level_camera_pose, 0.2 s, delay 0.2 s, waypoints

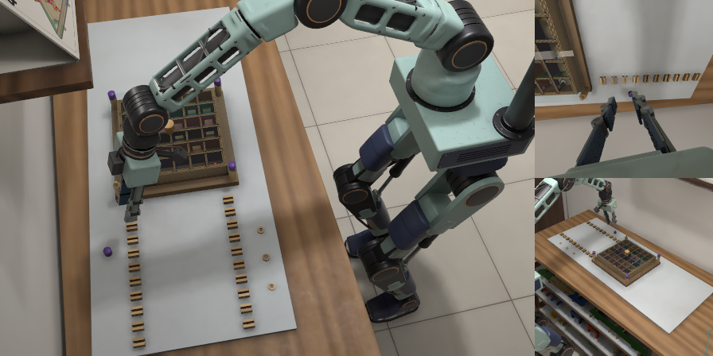R -290 1091 652, -27 95 -12, 41 0 -91, 34. Base. Camera 1231, 0 83 55, 100 0 0
R427773413473595488541500409034 B500500500

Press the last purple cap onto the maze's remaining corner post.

R412780403467593483545500411034
